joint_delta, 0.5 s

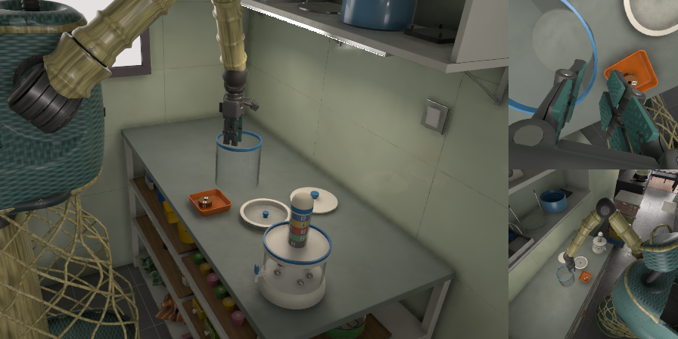R joints 134 -5 33 110 -38 -33 98, 626 84 224, 0 -1 -100, -61 -79 0, 29. Torso joints 779. Base. Camera 162 -1319 884, 32 82 -47, 94 -33 7

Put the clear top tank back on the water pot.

R491500501499488507506500 B500500500
